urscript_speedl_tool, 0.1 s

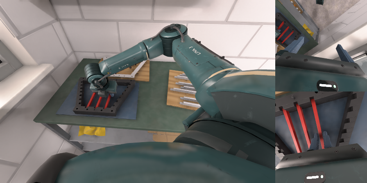R -152 437 386, 3 94 35, 100 0 -7, 16. L -387 157 100, 0 100 0, -82 0 -57, 110. Base. Head -35 47. Camera 468, 0 73 68, 100 0 0

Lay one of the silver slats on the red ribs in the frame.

speedl(in_tool([0.061, 0.002, -0.159, 0.00, 0.00, 0.00]), a=5) # right
rq_move(218) # right
speedl(in_tool([0.000, 0.000, 0.000, 0.00, 0.00, 0.00]), a=5) # left
rq_move(0) # left
set_base([0.000, 0.000, 0.00])
set_head([0.00, 0.00])
